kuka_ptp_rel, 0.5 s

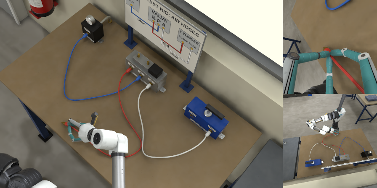R joints 142 97 -117 126 -51 66 -55, 439 -187 28, 14 74 -66, -12 -65 -75, 3, tips 0 -7 198, 8 3 199, -8 3 199. Torso joints 134. Base. Camera 17 -714 1556, 42 18 -89, 46 -89 3

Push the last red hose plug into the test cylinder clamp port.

PTP_REL {A1 3.75, A2 9.37, A3 7.22, A4 -5.53, A5 -4.41, A6 4.63, A7 10.32}
GRIP(0.0)
